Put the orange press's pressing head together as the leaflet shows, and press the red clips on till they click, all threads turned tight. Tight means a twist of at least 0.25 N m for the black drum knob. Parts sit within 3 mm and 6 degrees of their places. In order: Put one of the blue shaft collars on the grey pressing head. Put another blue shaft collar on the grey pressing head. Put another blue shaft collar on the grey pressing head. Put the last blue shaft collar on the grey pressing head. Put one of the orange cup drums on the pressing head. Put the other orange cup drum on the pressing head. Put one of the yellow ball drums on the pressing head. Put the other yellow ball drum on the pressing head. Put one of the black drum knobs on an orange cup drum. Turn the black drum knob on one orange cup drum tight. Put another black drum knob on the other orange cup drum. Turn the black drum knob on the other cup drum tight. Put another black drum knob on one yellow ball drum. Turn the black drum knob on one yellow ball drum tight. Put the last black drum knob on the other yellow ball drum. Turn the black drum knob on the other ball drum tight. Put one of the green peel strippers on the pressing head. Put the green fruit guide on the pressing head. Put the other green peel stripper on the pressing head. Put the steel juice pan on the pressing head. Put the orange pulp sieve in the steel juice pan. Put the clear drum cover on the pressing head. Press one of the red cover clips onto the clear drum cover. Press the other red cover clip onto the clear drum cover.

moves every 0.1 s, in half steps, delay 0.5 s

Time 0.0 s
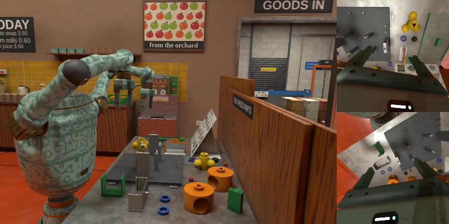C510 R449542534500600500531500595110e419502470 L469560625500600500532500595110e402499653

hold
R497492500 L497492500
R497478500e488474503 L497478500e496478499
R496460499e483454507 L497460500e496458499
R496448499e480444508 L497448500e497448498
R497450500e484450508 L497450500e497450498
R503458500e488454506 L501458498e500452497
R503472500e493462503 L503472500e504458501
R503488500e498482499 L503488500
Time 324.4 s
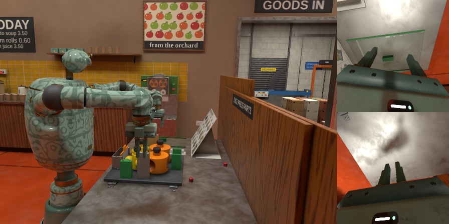C510 R476581474500600501600500491015e406524458 L483604692499600499407500537082e415531708

L512534528503488500500
L506514512
hold
hold
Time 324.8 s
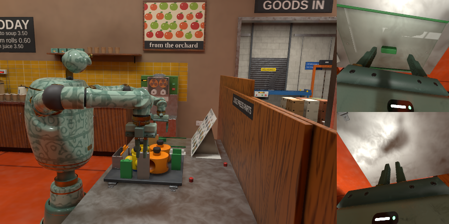C510 R476581474500600501600500491015e406524458 L490619707500600499401500515085e422539704

hold
hold
hold
L502524497
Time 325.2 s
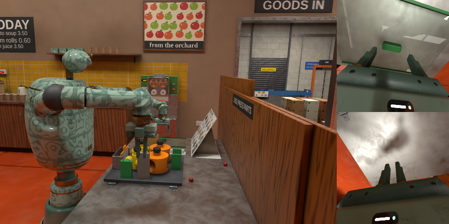C510 R476581474500600501600500491015e406524458 L492624711500600500400500509085e425543701

L505550494
L503558492
L502548497
L500528500
hold
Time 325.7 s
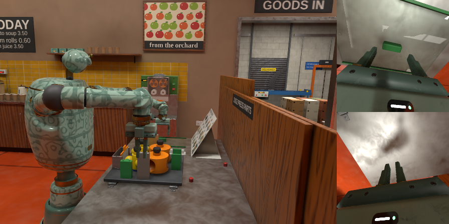C510 R476581474500600501600500491015e406524458 L492626711500600500400500509085e426544700

L497500500
L497498500500498500460
L499498502500498500460
L500498500500500500460
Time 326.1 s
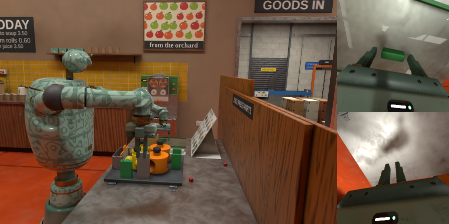C510 R476581474500600501600500491015e406524458 L493636710500600500400500509085e429550697

L500498500500500500490
L500498500500500500490
L500498500500500500490
hold
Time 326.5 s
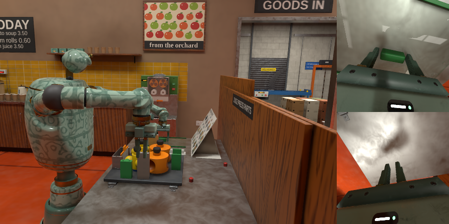C510 R476581474500600501600500491015e406524458 L492636710500600500400500509059e428550697

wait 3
L500472497500502500500
L499444492500506500500
L496416478498514499500e478440526
L493398465498522499500
L493390458500526500500
L494394456499528502500
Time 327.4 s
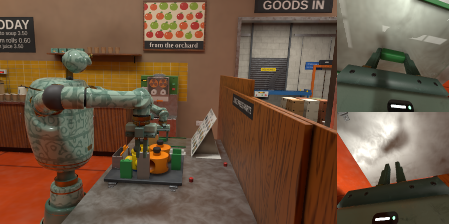C510 R477581474500600501600500491015e406524458 L493635710500600500400500509060e428549697

L496396455497528500500
L494394454498528499500
L493398445500530500500
L493406435500532500500
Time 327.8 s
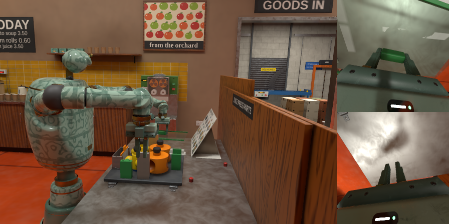C510 R476581474500600501600500491015e406524458 L492615704500600501403500524060e423536703

L493420421498532499500
L490434409497532500500
L487452399499532502500
L486468393500532500500
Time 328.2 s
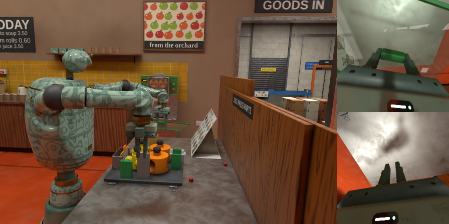C510 R476581474500600501600500491015e406524459 L490595694500600500410500544060e420527704

L487482389500530500500e524476470
L487490389500530500500
L487496389500530500500
L485496388497530500500
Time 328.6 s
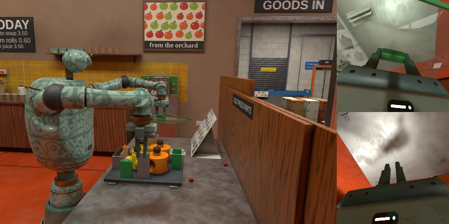C510 R476581474500600501600500491015e406524458 L488582677500600500423500564060e421520702

L485496388497528500500
L484496389500528500500
L485496388500528500500
L487494389498528499500
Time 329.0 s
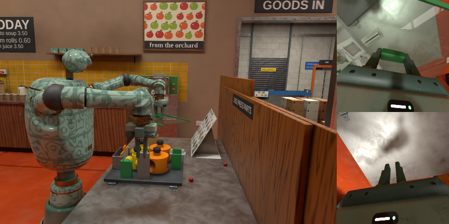C510 R476581474500600501600500491015e406524458 L486580654500600501439499579060e427516695

L485496391498530499500
L484496389500530500500
L485498388500528500500
L487502389498528499500
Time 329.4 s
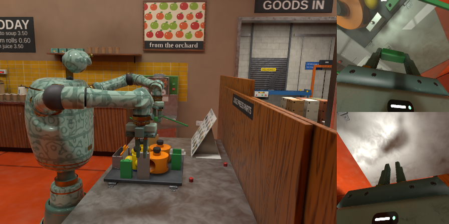C510 R477581474500600501600500491015e406524458 L483580630500600501457499590060e435515684

L485506391498528499500
L487512392500528500500
L487516392500530500500
L487520399498528499500
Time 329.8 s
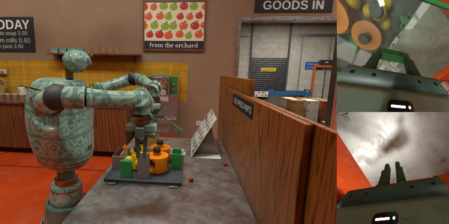C510 R476581474500600501600500491015e406524458 L480580607500600501477499597060e443514668

L489516420498522499500
L492510447498514499500
L497504473
hold
